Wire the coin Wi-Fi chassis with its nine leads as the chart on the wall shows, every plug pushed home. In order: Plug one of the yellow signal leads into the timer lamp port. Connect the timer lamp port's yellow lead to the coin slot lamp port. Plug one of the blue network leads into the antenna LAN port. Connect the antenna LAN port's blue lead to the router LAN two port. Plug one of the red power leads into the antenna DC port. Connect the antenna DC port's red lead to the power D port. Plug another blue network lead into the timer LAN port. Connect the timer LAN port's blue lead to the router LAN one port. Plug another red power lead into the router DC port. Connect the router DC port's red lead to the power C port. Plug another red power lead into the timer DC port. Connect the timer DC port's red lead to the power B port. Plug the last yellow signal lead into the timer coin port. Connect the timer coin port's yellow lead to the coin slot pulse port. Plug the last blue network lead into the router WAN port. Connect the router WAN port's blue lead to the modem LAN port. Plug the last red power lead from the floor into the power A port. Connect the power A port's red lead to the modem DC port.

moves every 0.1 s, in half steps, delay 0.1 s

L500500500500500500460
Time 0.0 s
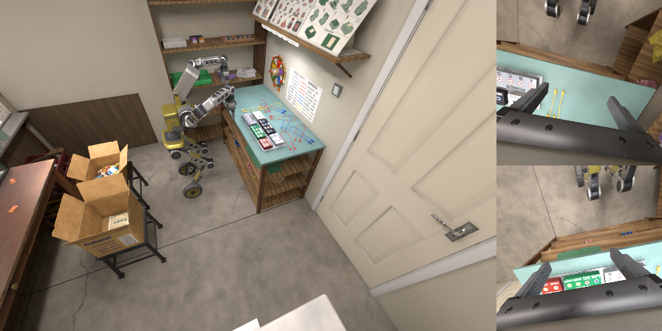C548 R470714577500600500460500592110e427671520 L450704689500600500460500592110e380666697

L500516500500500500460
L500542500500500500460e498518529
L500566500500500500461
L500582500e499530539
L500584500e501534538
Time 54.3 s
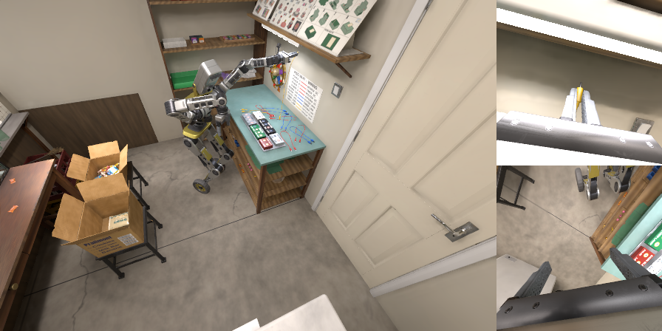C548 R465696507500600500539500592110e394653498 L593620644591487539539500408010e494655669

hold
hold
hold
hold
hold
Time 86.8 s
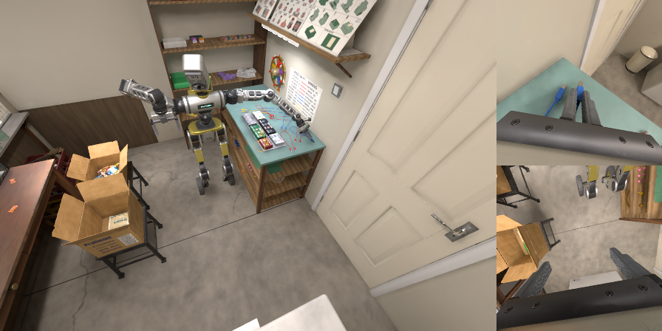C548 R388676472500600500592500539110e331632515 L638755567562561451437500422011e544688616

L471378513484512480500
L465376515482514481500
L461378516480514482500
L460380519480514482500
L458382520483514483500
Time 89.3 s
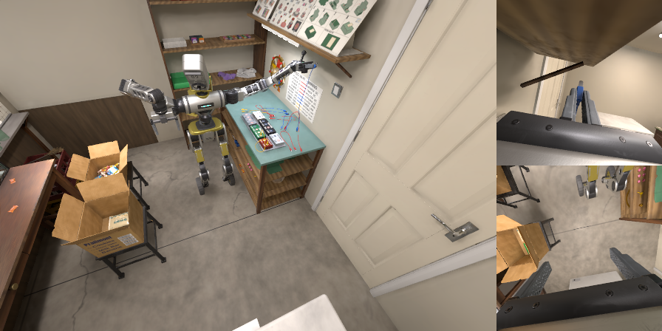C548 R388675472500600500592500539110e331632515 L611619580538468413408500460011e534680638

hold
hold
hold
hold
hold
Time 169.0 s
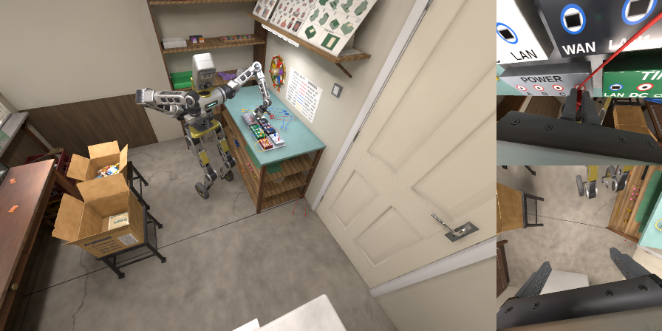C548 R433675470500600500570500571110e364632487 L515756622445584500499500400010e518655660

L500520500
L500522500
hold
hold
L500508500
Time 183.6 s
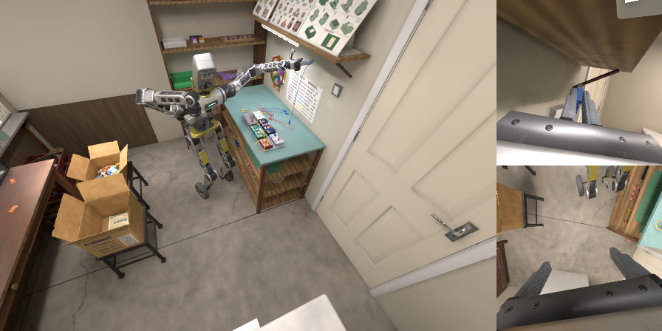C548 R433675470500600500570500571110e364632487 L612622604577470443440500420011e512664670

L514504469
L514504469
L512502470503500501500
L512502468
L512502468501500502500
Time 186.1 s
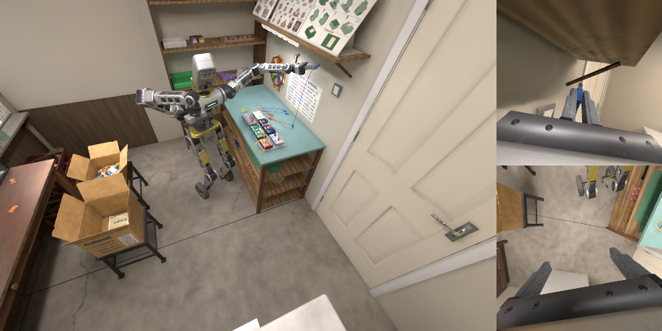C548 R433675470500600500570500571110e364632487 L618623590577472443440500420011e518657661

hold
hold
hold
hold
hold
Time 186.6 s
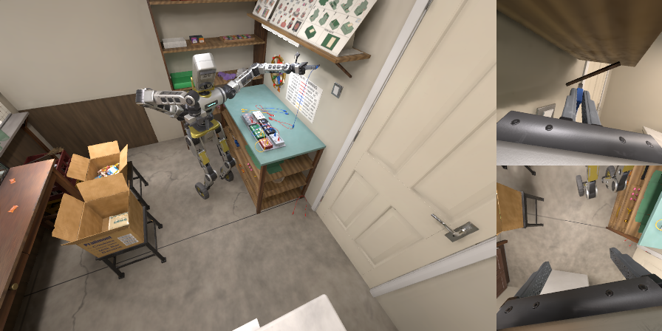C548 R433675470500600500570500571110e364632487 L618623590577472443440500420011e518657661

hold
hold
hold
hold
hold
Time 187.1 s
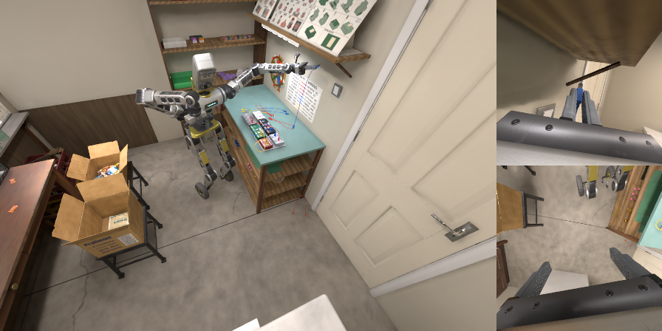C548 R433675470500600500570500571110e364632487 L618623590577472443440500420011e518657661

hold
hold
hold
hold
hold
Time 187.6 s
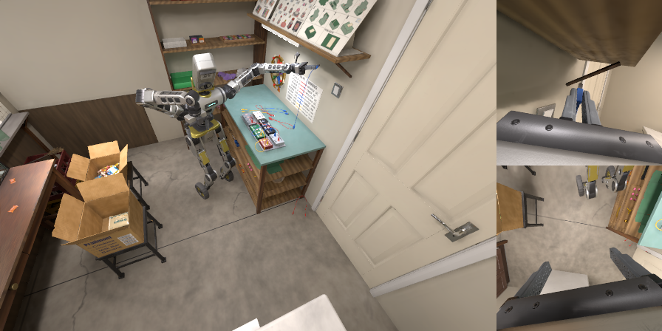C548 R433675470500600500570500571110e364632487 L618623590577472443440500420011e518657661

hold
hold
hold
hold
hold
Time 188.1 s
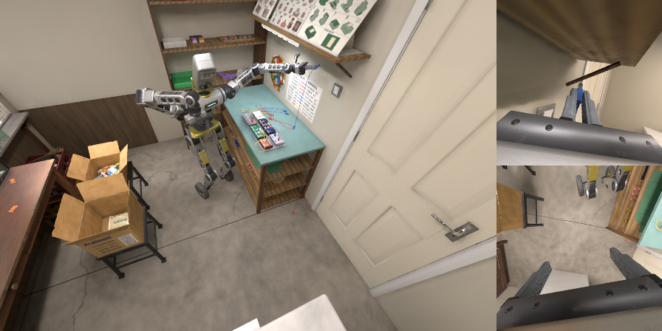C548 R433675470500600500570500571110e364632487 L618623590577472443440500420011e518657661

hold
hold
hold
hold
L497504499503502503500
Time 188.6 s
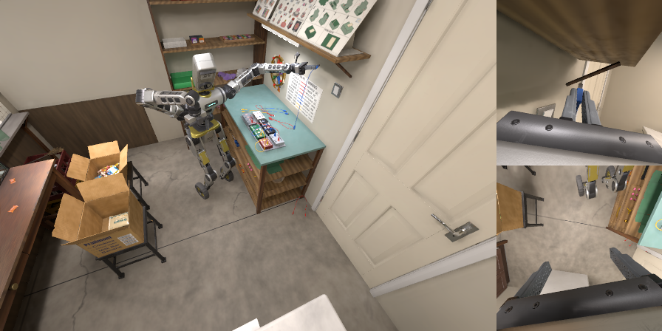C548 R433675470500600500570500571110e364632487 L618623590577472443440500420011e518657661

L484524497511506513500
L468548495520510525500
L454568496530512534500
L442584498537512542500e443442513
L427592504540512545500
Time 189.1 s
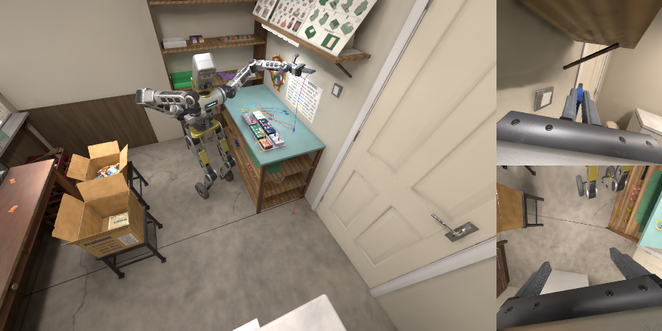C548 R433675470500600500570500571110e364632487 L612633589576494435435501424011e511650664

L416596510543512546500
L407596513545514545500
L401594515544514543500
L399592514543514542500
L397590515545514541500e472484500
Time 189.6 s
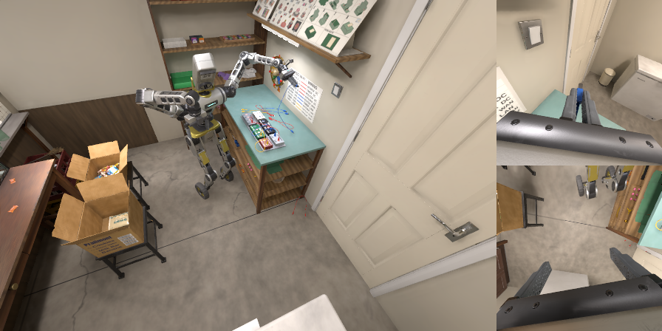C548 R433675470500600500570500571110e364632487 L588659592559549436427500432011e495637666

L396588517546514538500e489506510
L396586519546514536500e498512511
L396584519547514534500e505508507
L396584519547514534500e510502498
L400586518546514532500e521504494
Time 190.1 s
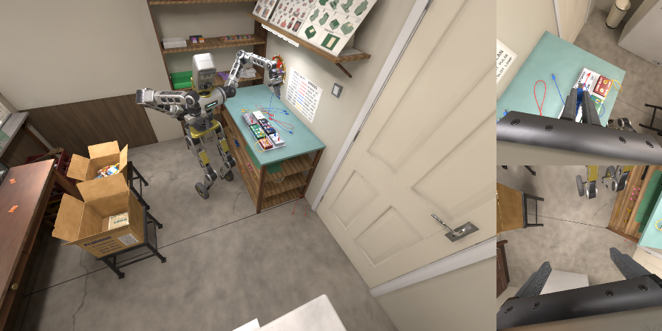C548 R433675470500600500570500571110e364632487 L559683598528588461419500441011e490637668

L403590519548514531500e527498481
L407592520548514531500e536490470
L413592519549514529500e550496462
L423598518548512527500
L433602516546512526500
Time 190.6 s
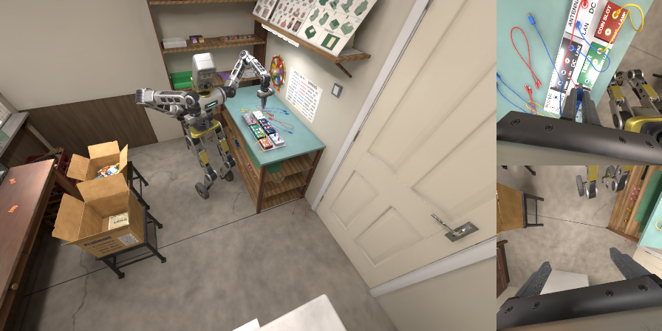C548 R433675470500600500570500571110e364632487 L533708604498600504412501452011e498636662

L453598511540510521500e589520424
L472594506534508517500e592536421
L483594506529508515500
L487598505526506512500
L490592502518504508500e560560431
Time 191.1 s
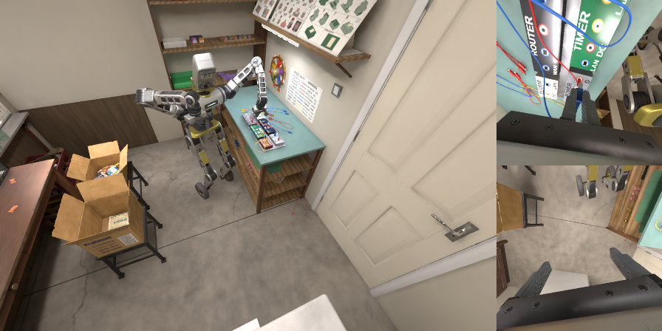C548 R434675470500600500570500571110e364632487 L522735607482589542408500460011e521640639

L494576502508502504500e542560465
L499550503
L498522501
L499506498
hold
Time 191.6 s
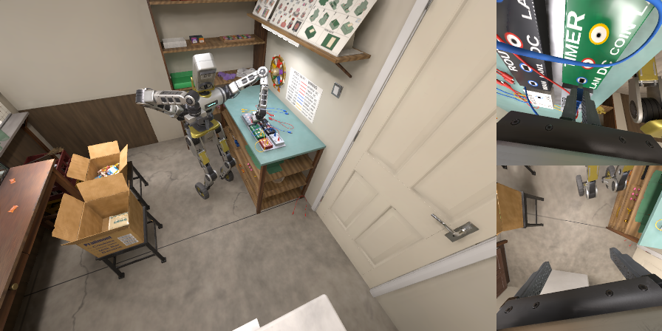C548 R433675470500600500570500571110e364632487 L520753607480585549407500462011e531651627

hold
hold
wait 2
L499502498503500501500
L500502496
L500504496
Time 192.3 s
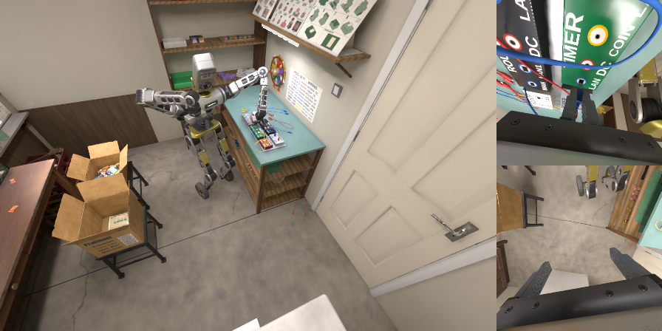C548 R433675470500600500570500571110e364632487 L520753607479584550407500462011e531652627

hold
L500504500
L500506500
L500510500
L500514500
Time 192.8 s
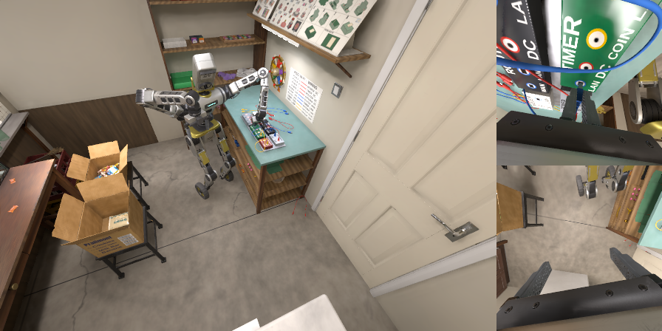C548 R433675470500600500570500571110e364632487 L520754607479584550407500462011e532652625

L500516500
L500518500
L500520500
L500522500
hold
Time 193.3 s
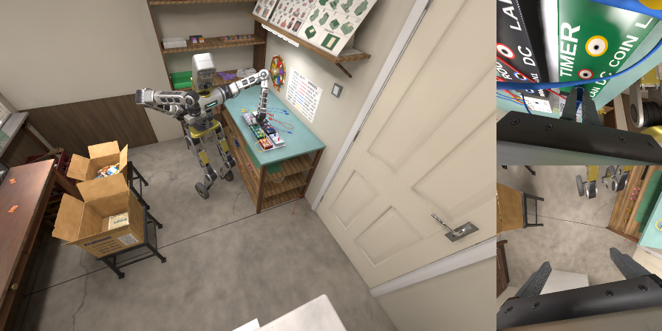C548 R433676470500600500570500571110e364632487 L520758607479583551407500462011e533655623

hold
L501508502
L500504500
L500502500
hold
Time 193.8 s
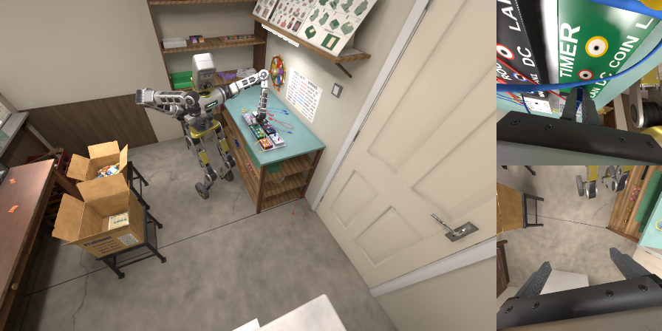C548 R433676470500600500570500571110e364632487 L520758607479584551407500462011e533655623

hold
L500502500500500500515
hold
hold
hold
L500484500490500495500
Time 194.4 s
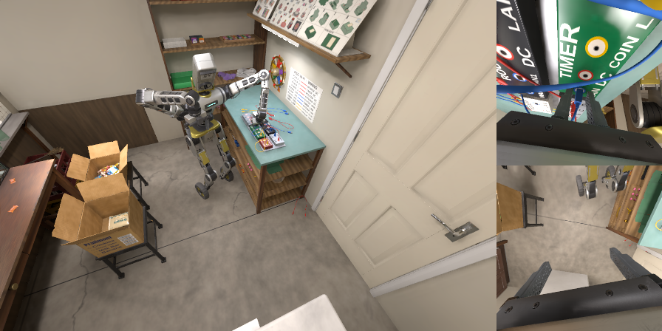C548 R433675470500600500570500571110e364632487 L520758607479584551407500462026e533655623

L503454497475500490500
L502438495467500487500e456472617
L504442494467500487500e450492619
L506446493470500488500e446490597
L508448493470498488509e437470572
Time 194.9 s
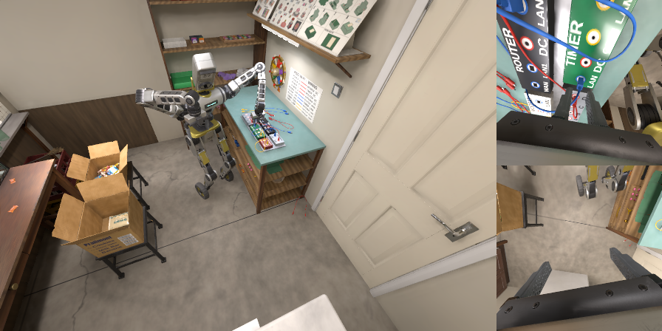C548 R433675470500600500570500571110e364632487 L521747606488594530407500462026e524650645

L523450494465492485500e423452556
L547452493459486481500e412450550
L576460491458482479500e430478547
L606476493462480478500
L626488494464480477500
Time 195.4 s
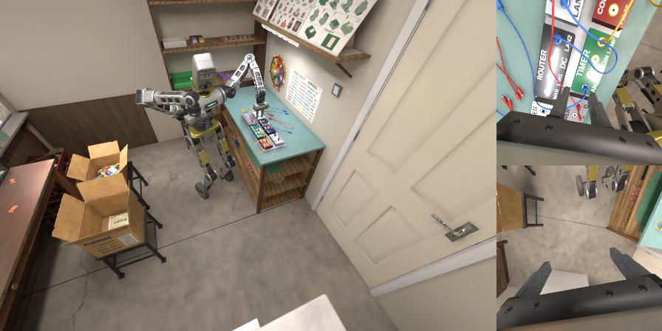C548 R433676470500600500570500571110e364632487 L532733603502600495411500454035e505641662

L631494492466480478500
L631498492469480480500
L632500494472480476500
L632504494471482474500
L632510494471480474500
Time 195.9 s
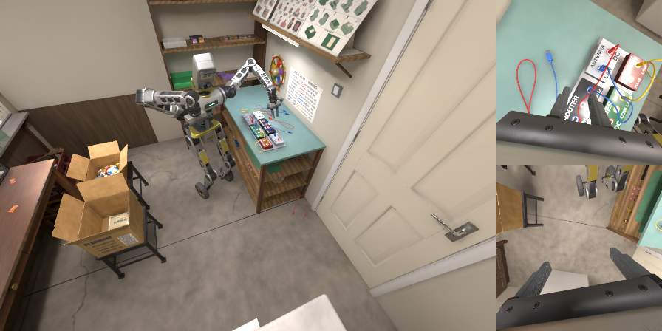C548 R433675470500600500570500571110e364632487 L567732601526591467422500438035e508653668

L624528495472480472500
L609552494472478470500
L580572496475480473500
L542582499484486480500
L519584499489492487500
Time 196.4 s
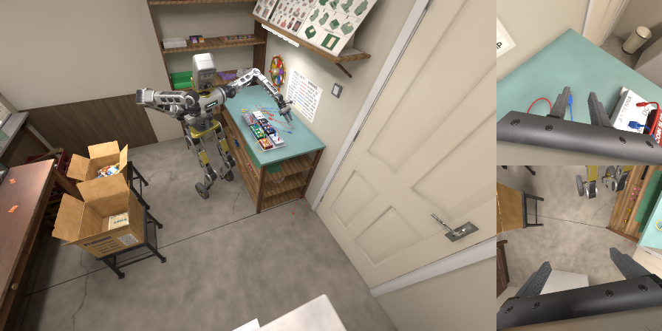C548 R433675470500600500570500571110e364632487 L598742600554570453435500424035e518673667

L508578499
L502564499
L500536500499498498500
hold
hold
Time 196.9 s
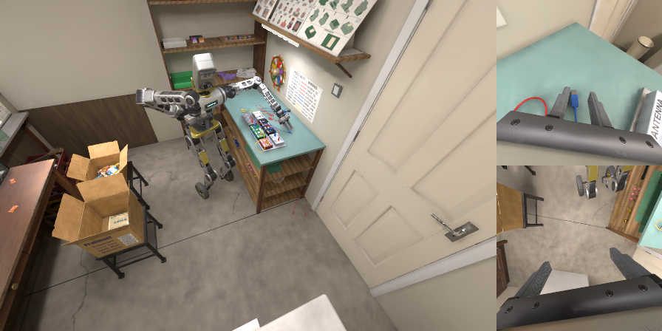C548 R433675470500600500570500571110e364632487 L600760599560564451437499422035e520687666

hold
hold
L501514502503500501500
L503530503
L503534503
L501528502
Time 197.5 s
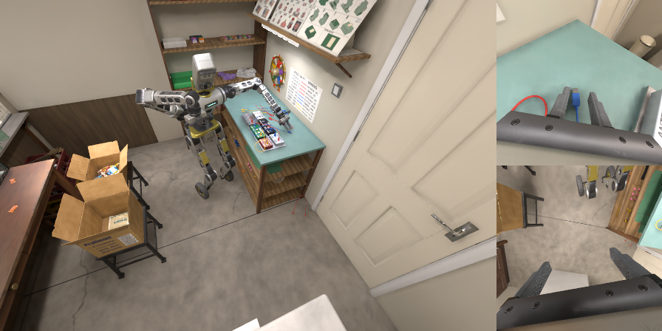C548 R433675470500600500570500571110e364632487 L601763600560564452438500422035e520690665

L498522501
L500514500
L500508500
hold
hold
